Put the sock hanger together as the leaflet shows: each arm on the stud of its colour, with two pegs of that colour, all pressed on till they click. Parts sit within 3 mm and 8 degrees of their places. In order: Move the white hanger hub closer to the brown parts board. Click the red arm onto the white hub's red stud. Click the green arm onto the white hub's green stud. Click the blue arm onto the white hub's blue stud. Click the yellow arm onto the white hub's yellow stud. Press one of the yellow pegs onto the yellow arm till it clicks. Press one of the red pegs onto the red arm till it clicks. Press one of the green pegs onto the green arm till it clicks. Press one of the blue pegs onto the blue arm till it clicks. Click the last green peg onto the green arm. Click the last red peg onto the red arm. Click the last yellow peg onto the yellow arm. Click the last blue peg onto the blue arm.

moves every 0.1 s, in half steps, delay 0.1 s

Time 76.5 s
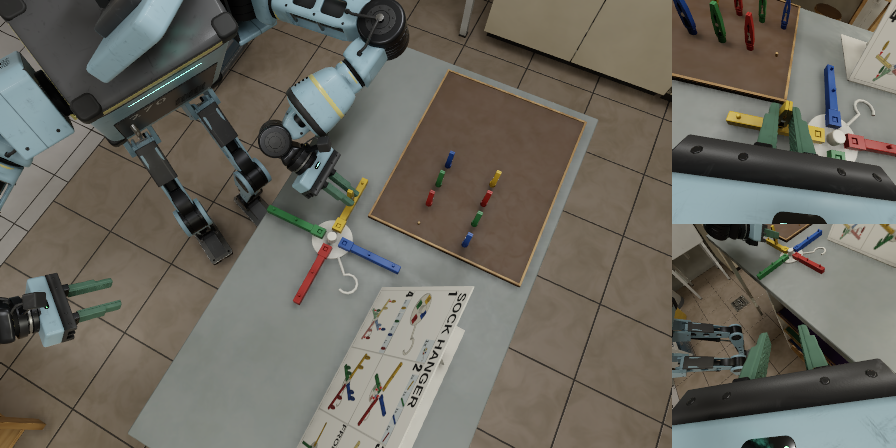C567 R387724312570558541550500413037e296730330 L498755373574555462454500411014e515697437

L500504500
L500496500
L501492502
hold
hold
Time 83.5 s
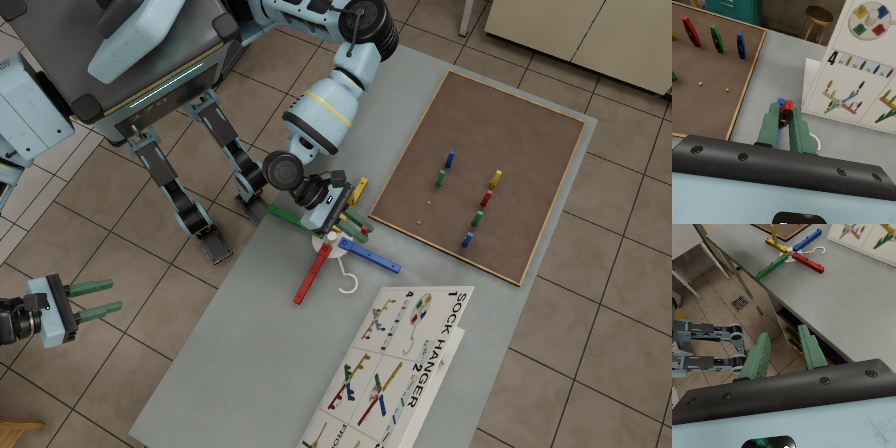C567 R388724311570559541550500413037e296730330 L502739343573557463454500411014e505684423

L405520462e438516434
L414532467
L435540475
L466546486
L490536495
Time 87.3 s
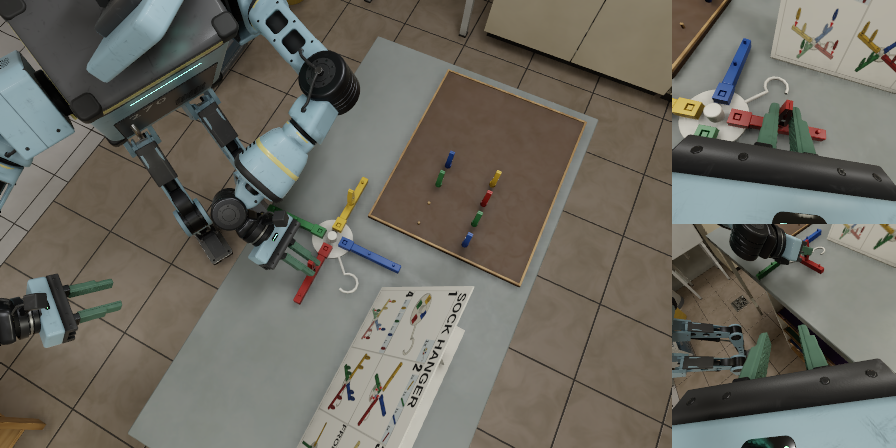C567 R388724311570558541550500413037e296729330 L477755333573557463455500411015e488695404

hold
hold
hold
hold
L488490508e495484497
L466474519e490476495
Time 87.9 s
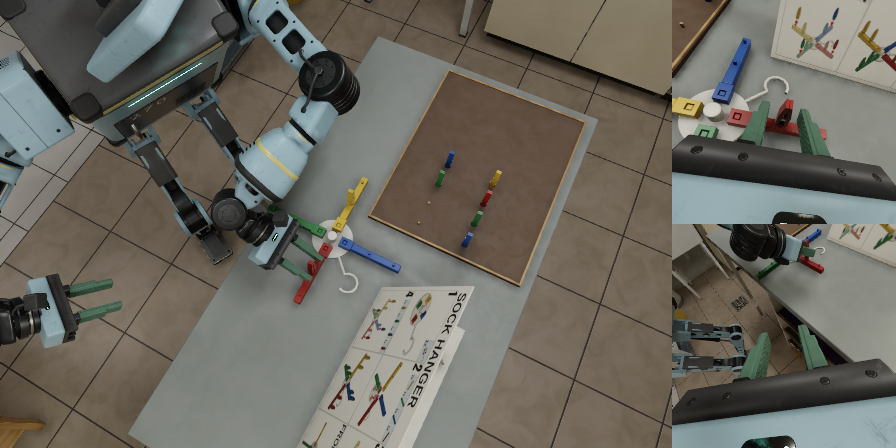C567 R388725311570558541550500413037e296729330 L477755333573557463455500411037e488696404

L448456534
Re502500499 L440442547501500502500e487452500
L457436561e486418509
L486438574501500502500e497396528
L524450579503498503500e521404550
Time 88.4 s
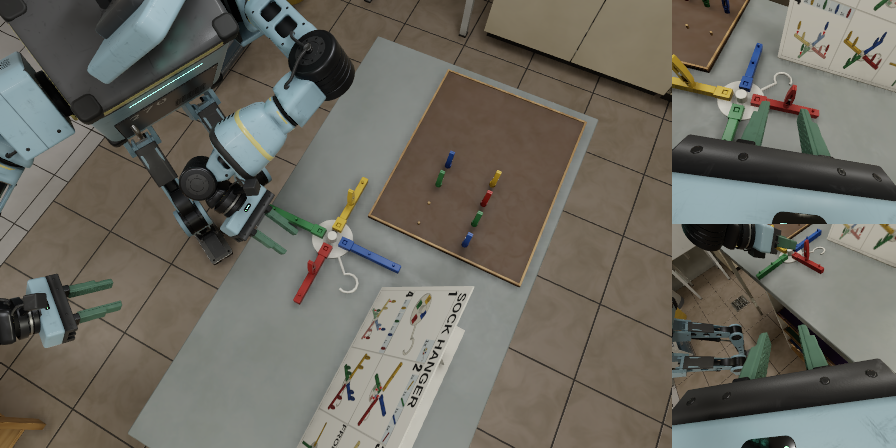C567 R388724311570558541550500413037e296730330 L465741345573557462454499411037e485683404

L558466574503498503500e551442565
L582482564503498503500e574474577
L595494557503500503500e576488584
L595502553e577504588
L597506550501500502500
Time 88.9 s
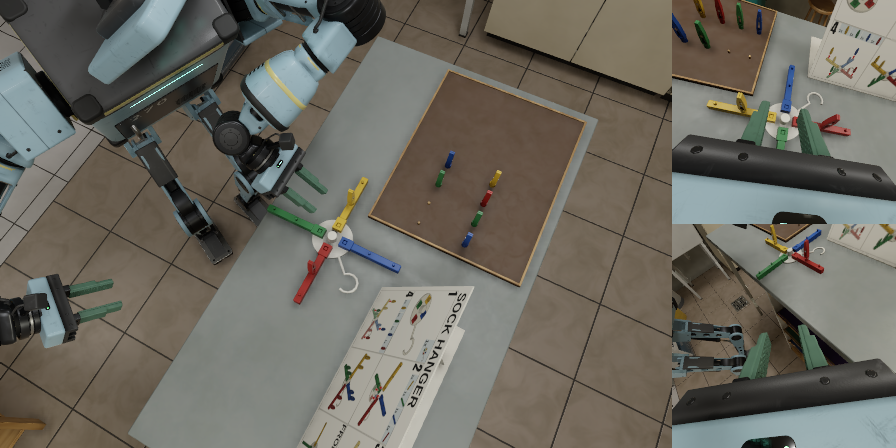C567 R388724311570558541550500413037e296730330 L484734364571560463454500411037e499668423

L596510549
L596512549503498501500
L597514550503498503500
L595516551e546538609
L595518551501500502500
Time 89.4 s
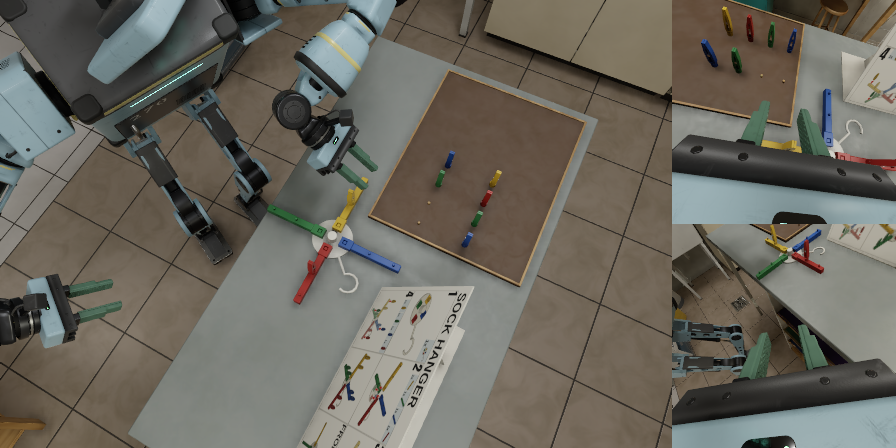C567 R388725311570558541550500413037e296730330 L509738378570562464454500411037e515674450

L595524551
L592526543501500502500e520552599
L589532534e512548580
L578536519
L555532501502500499500
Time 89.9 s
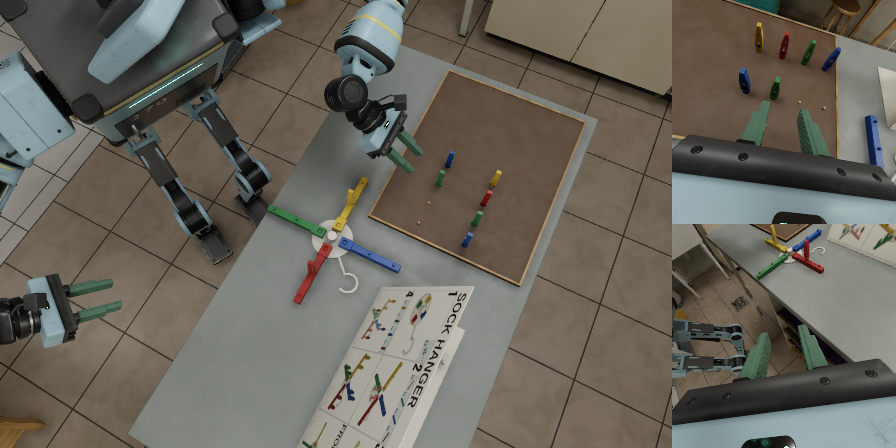C567 R388724311570558541550500413037e296730330 L534746390568564465455500411037e522686477

L532522494
L511510496
L502502499
hold
hold
L515514493
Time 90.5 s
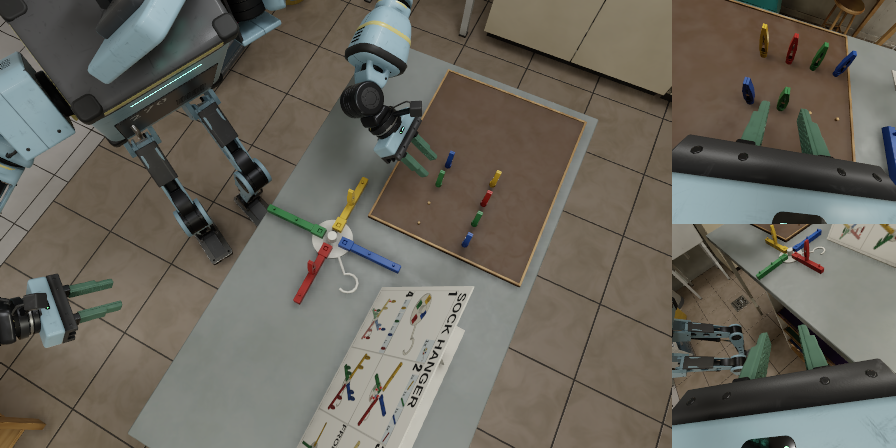C567 R388724311570559541550500413037e296730330 L540750389568564465454500411037e522689478

L529526486
L533530485
L529526484
L521522487
L516516491
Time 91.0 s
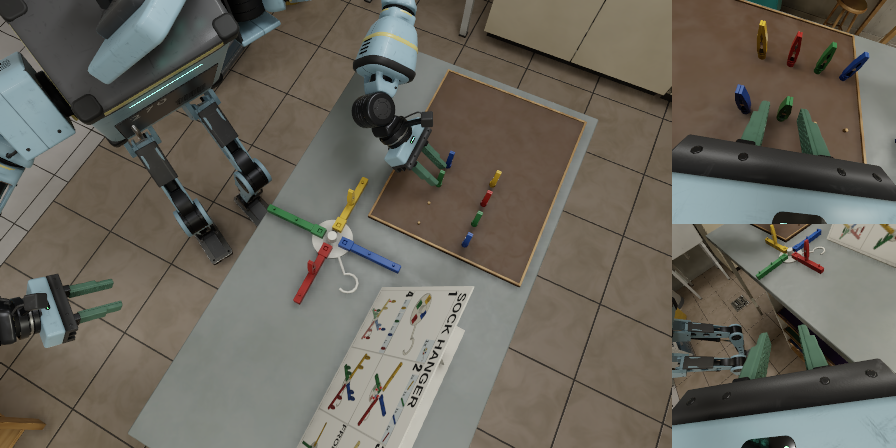C567 R388724311570559541550500413037e296730330 L547756386568564465454500411037e523692475

hold
hold
L500500500
hold
L500500500500500500463
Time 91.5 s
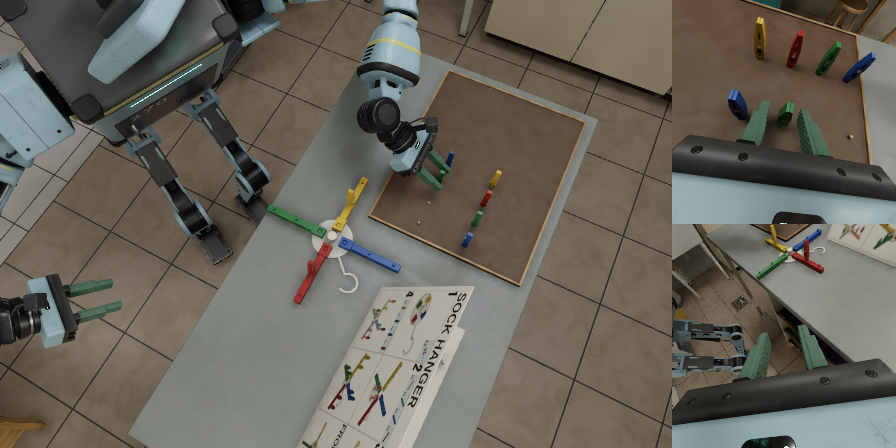C567 R388724311570558541550500413037e296730330 L549758385568564465454500411037e523693474

hold
hold
hold
L500496500
Re500500500 L500478500e499486503
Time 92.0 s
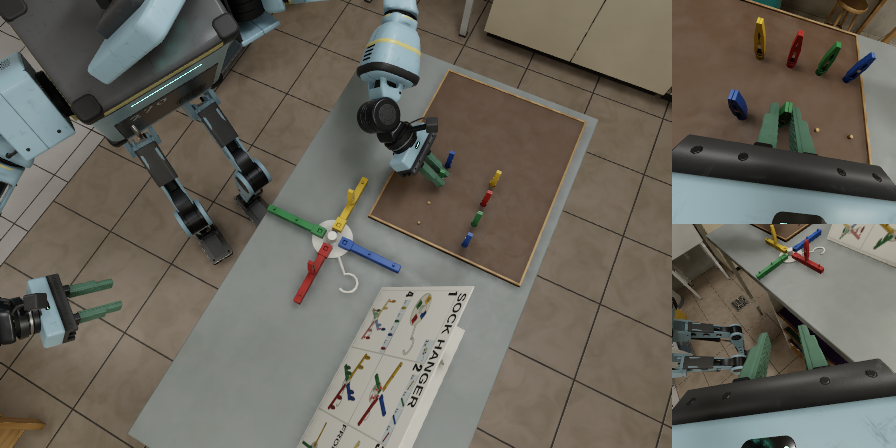C567 R388724311570558541550500413037e296730330 L549758385568564465454500411014e523693474

L496456499e497478503
L480436492e496470499
L461426483e494466489
L436436472e494468468
L417452464e491466448
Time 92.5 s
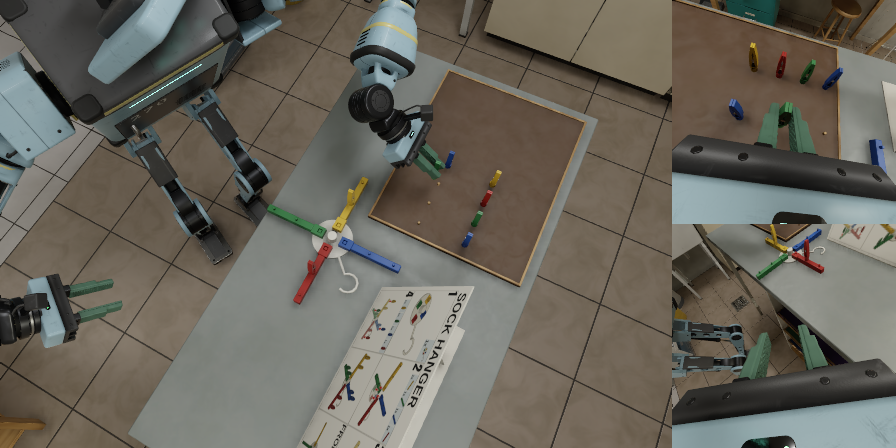C567 R388724311570558541550500413037e296730330 L540742381568564465454500411014e521685472

L407470461e488468432
L402484463e486476427
L399492468e483482423
L398498472501500502500e478488421
L396502473e473486418
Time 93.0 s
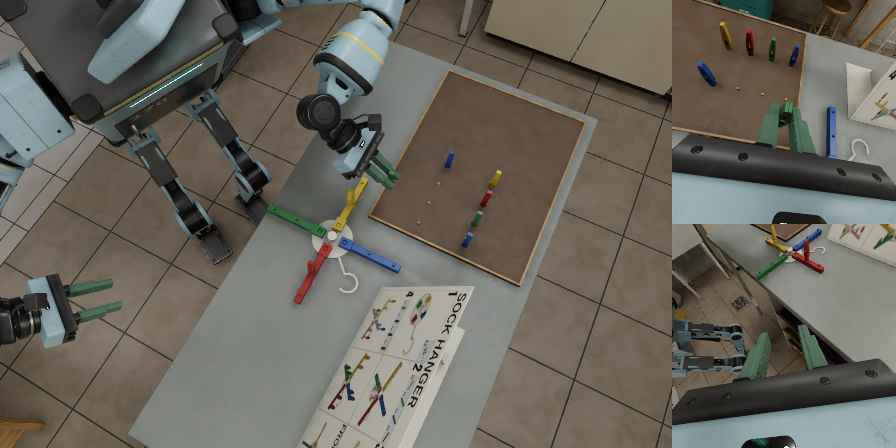C567 R388724311570559541550500413037e296730330 L516737372568564465454501411014e519679456

L396506477e466488414
L394506480e461494414
L396510484e457500415
L396516486501500502500e452502417
L398522485e443506416
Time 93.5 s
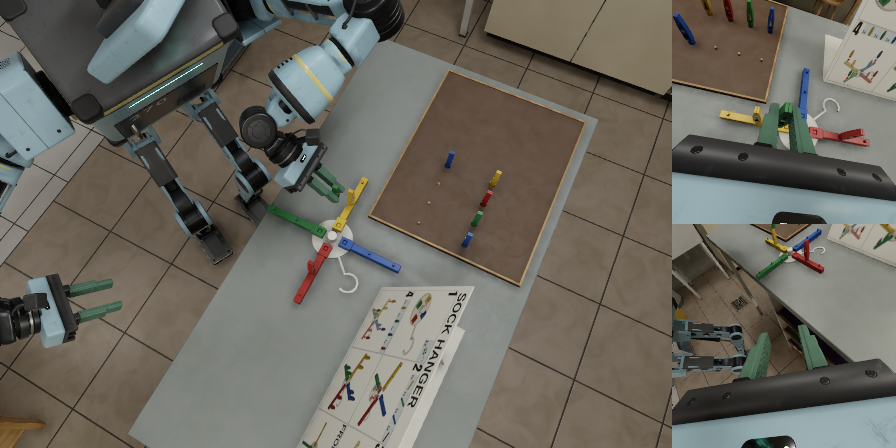C567 R388724311570559541550500413037e296730330 L488738366568564465454500411014e509677433

L405534487e433498419
L419544491e435502429
L448546496
L477542499
L496526499
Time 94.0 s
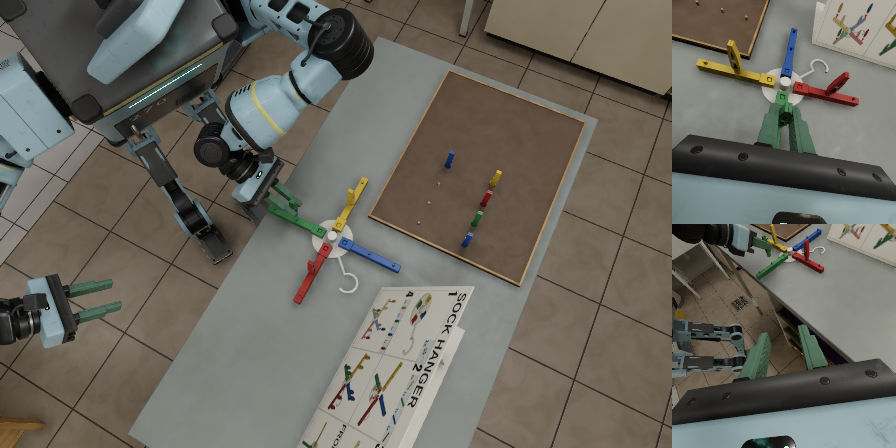C567 R388725311570558541550500413037e296730330 L467748363568564465454501411014e494679413

L499508498
hold
hold
L503506501
L506510500499498498500
L504512501
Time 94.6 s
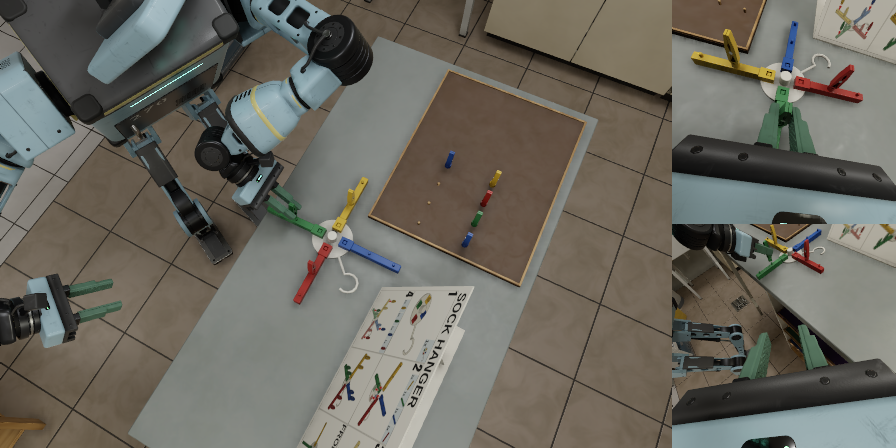C567 R388724311570558541550500413037e296730330 L467751363568564465454500411014e493682411

L502514499
L500514500
L502514499
L502518499
L502522499
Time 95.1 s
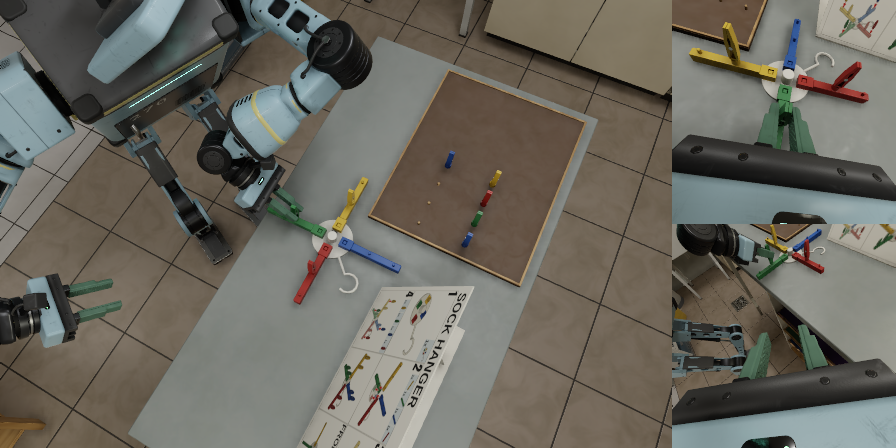C567 R388724311570558541550500413037e296730330 L468753363569563465455500411014e493684410

L504524499
L504522499
hold
L504524499
hold
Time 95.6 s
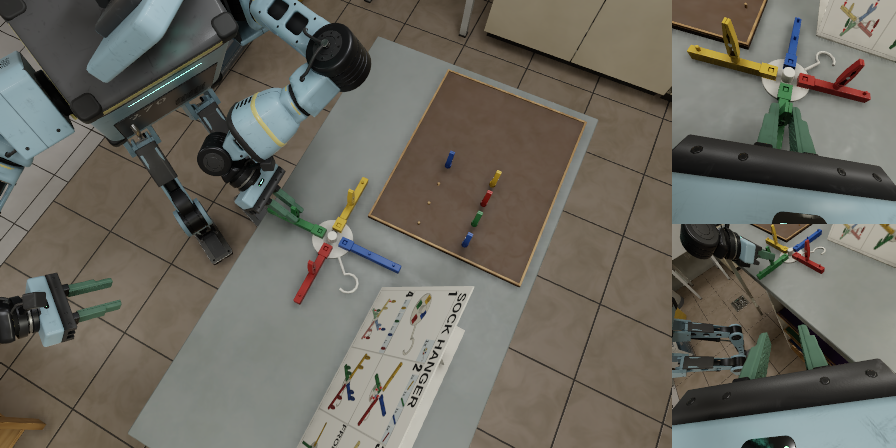C567 R387724312570558541550500413037e296730330 L468755363570562465455500411014e493685410

hold
L502512499
L500504500e503494503
L500498500e501488504
L500494500
L501492502
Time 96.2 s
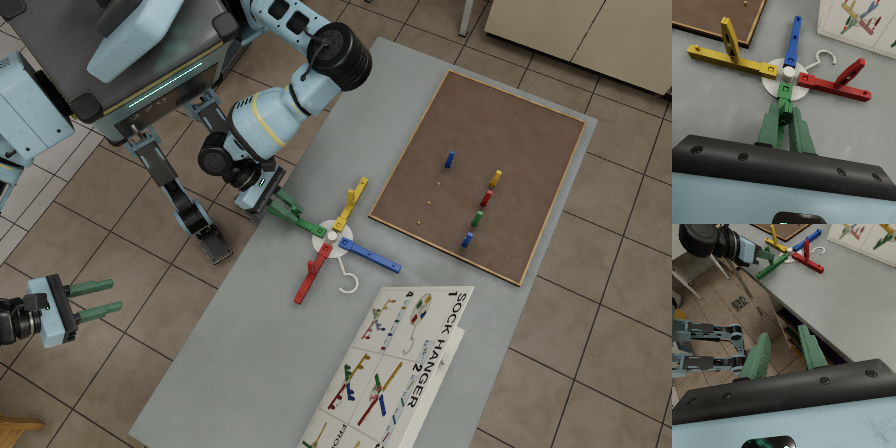C567 R388725311570558541550500413037e296730330 L468755363569564465455500411014e493684410

L500494500
hold
hold
hold
L500504500
L500508500
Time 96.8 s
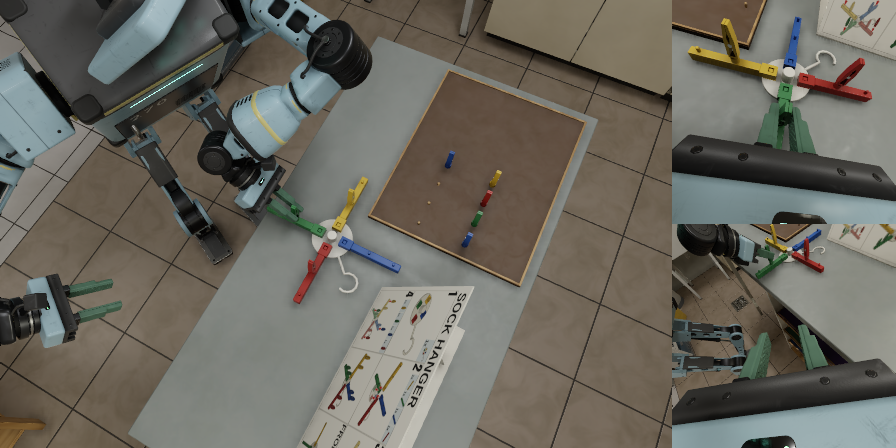C567 R388724311570558541550500413037e296730330 L468754363569564466455500411014e493683410

L500506500
hold
hold
L500502500500500500523
hold
hold
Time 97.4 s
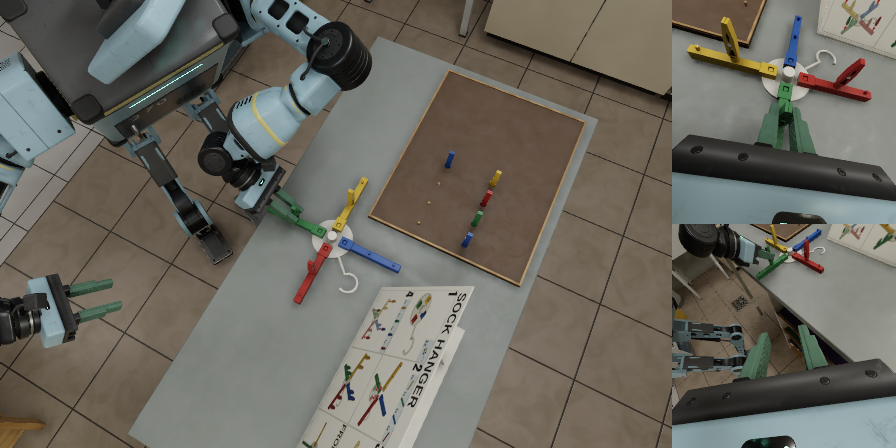C567 R388724311570558541550500413037e296730330 L468755363569564465455500411020e493684410

hold
L488490508
L466468519e483476493
L452446533e464436493
L445430545500500500500e451408499
